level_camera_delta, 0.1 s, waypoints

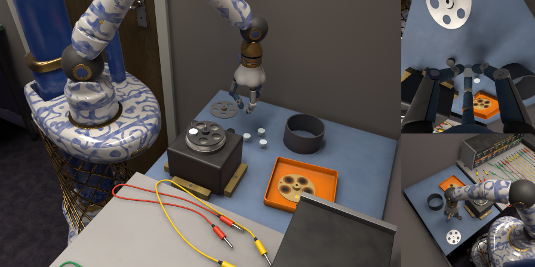R 134 656 888, 0 100 0, 94 0 -34, 18, tips 0 -17 146, 15 9 146, -14 8 146. Base. Camera 1516, -1 65 76, 100 1 0

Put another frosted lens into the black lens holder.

R486425478500499500485t500506497i492496496m508495496 B501501500
